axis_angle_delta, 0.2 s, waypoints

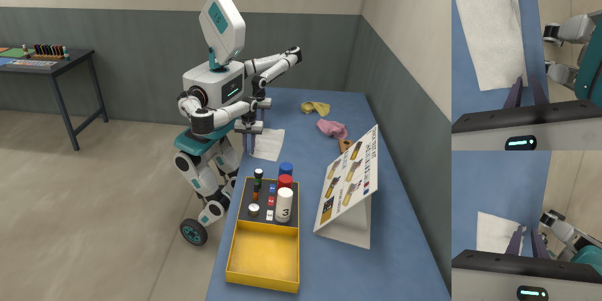R 320 -137 23, 1 5 -100, -95 -32 -3, 24. L 253 105 22, 6 -2 -100, -95 -32 -5, 24. Base. Camera 886 -1249 888, -44 70 -57, 85 53 -1

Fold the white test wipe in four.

right position: -0.6 -0.3 0.5; rotation: -0.28 0.96 0.00 4.2
left position: -1.2 -0.4 0.2; rotation: -0.35 0.94 0.00 5.3
